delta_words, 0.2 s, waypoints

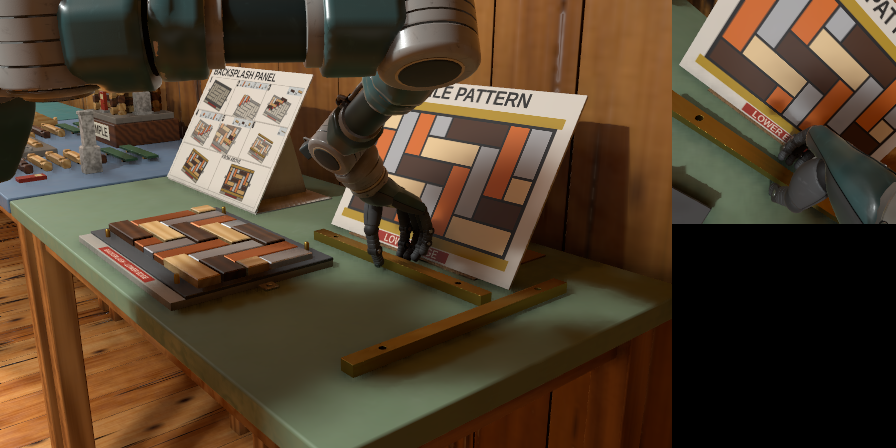R 81 361 1025, 1 100 1, 79 -2 61, 34, tips 15 22 125, 21 72 126, 4 71 125, -12 72 122, -28 74 109. Base. Camera 1232, 0 29 96, 100 2 0

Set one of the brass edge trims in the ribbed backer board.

R down 4 close 1t500500500i500500500m500500500r500500500l500500500
